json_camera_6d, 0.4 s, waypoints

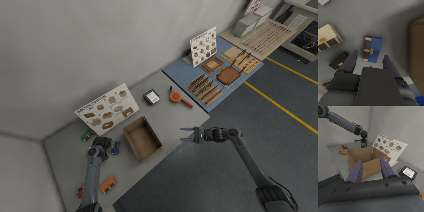R 143 173 708, -98 1 18, 2 -99 12, 50. L -364 322 906, 0 46 89, 100 -4 2, 76. Base. Head 0 63. Camera 1019, 0 -45 -89
{"right": {"position": [0.143, 0.173, 0.708], "rotation": [-0.180, -0.125, -0.976, 0.016, -0.992, 0.124], "gripper": 0.050}, "left": {"position": [-0.364, 0.322, 0.906], "rotation": [-0.042, -0.889, 0.456, 0.999, -0.038, 0.018], "gripper": 0.076}, "base": [0.000, 0.000, 0.000], "head": [-0.001, 1.101]}

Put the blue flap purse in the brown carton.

{"right": {"position": [0.143, 0.173, 0.708], "rotation": [-0.180, -0.125, -0.976, 0.016, -0.992, 0.124], "gripper": 0.050}, "left": {"position": [-0.364, 0.346, 0.950], "rotation": [-0.057, -0.891, 0.450, 0.998, -0.052, 0.024], "gripper": 0.076}, "base": [0.000, 0.000, 0.000], "head": [-0.001, 1.101]}
